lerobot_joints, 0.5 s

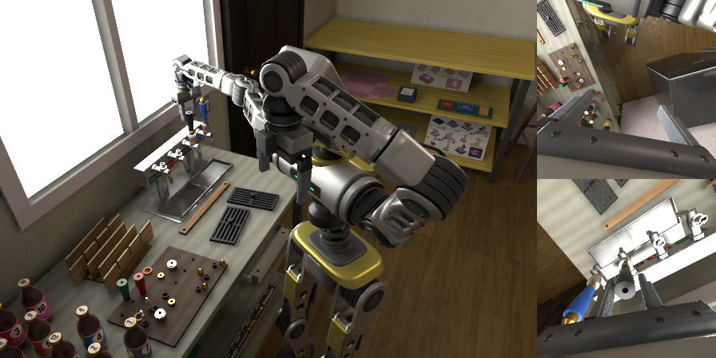R joints 87 110 -77 46 -96 98 -167, 71 -775 320, 0 0 -100, 98 21 0, 39. L joints 155 32 -99 89 -33 114 -114, 280 136 643, 0 0 -100, 0 100 0, 110. Torso joints 488. Base. Camera 665 661 1124, -45 -67 -59, -82 57 -1
{"right_j1.pos": 86.6, "right_j2.pos": 110.2, "right_j3.pos": -77.0, "right_j4.pos": 45.9, "right_j5.pos": -95.8, "right_j6.pos": 97.7, "right_j7.pos": -166.5, "right_grip.pos": 36, "left_j1.pos": 154.8, "left_j2.pos": 32.2, "left_j3.pos": -99.5, "left_j4.pos": 89.5, "left_j5.pos": -33.2, "left_j6.pos": 114.4, "left_j7.pos": -114.4, "left_grip.pos": 100, "t1.pos": 487.7, "forward.pos": 0.0, "left.pos": 0.0, "turn_left.pos": 0.0}

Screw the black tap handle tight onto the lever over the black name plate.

{"right_j1.pos": 86.2, "right_j2.pos": 110.4, "right_j3.pos": -77.0, "right_j4.pos": 46.1, "right_j5.pos": -95.4, "right_j6.pos": 97.4, "right_j7.pos": -155.0, "right_grip.pos": 0, "left_j1.pos": 154.8, "left_j2.pos": 32.2, "left_j3.pos": -99.5, "left_j4.pos": 89.4, "left_j5.pos": -33.2, "left_j6.pos": 114.4, "left_j7.pos": -114.4, "left_grip.pos": 100, "t1.pos": 487.7, "forward.pos": 0.0, "left.pos": 0.0, "turn_left.pos": 0.0}
